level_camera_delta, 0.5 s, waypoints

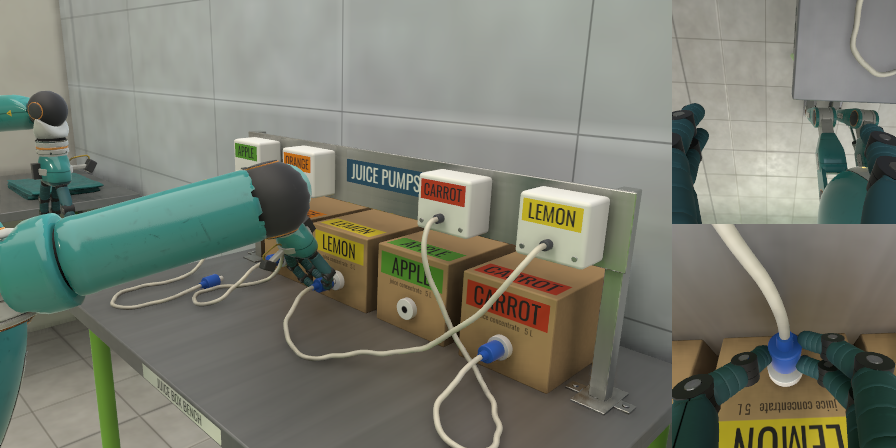R -28 412 1075, 39 84 37, -68 0 73, 19, tips 0 -18 144, 12 19 147, -12 17 146. L -561 329 1167, -1 100 1, 66 1 -75, 126, tips 0 75 145, 12 -74 147, -12 -74 147. Base. Camera 469, 0 27 96, 100 -1 0

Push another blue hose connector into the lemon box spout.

R518502516500500500485t500529485i500472488m500476490 L501501500500500499500 B500500500
